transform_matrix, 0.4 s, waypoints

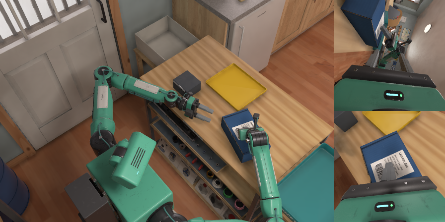R 679 -62 960, 39 59 -71, 83 -55 0, 0. L 566 83 1022, 41 -91 -9, 13 -4 99, 60. Base. Camera -136 -570 2404, 33 48 -81, 78 -62 -5
right matrix: 0.389 0.834 0.390 0.679 0.589 -0.551 0.591 -0.062 0.708 0.000 -0.706 0.960; gripper: 0.000
left matrix: 0.901 0.132 0.412 0.566 0.420 -0.040 -0.906 0.083 -0.103 0.990 -0.092 1.022; gripper: 0.060
base: 0.000 0.000 0.000

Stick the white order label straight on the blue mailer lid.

right matrix: 0.391 0.840 0.375 0.670 0.596 -0.542 0.592 -0.057 0.701 -0.008 -0.713 0.968
left matrix: 0.903 0.133 0.408 0.567 0.416 -0.041 -0.908 0.083 -0.104 0.990 -0.093 1.022
